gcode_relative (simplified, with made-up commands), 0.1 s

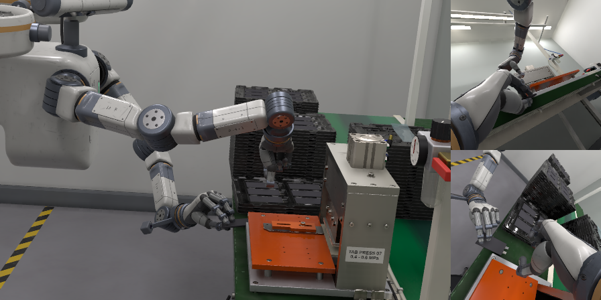R 543 -255 102, 5 -3 -100, 1 100 -3, 31, tips 16 15 107, 16 79 107, 6 44 74, -10 40 66, -22 39 59. L 454 -254 1, 71 -68 -20, -14 14 -98, 1, tips 15 -39 123, 24 -54 126, 6 -57 125, -10 -40 63, -21 -39 57. Camera 416 -1742 620, 2 96 -29, 100 0 6

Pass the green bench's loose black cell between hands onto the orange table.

T1 G91 G1 X0.0 Y0.0 Z0.0 A0.0 B0.0 C0.0 S30.9
T2 G91 G1 X-0.3 Y0.8 Z7.7 A0.0 B-0.6 C0.0 S0.0
T2 M100 (ring) 0.0 0.1 -1.2
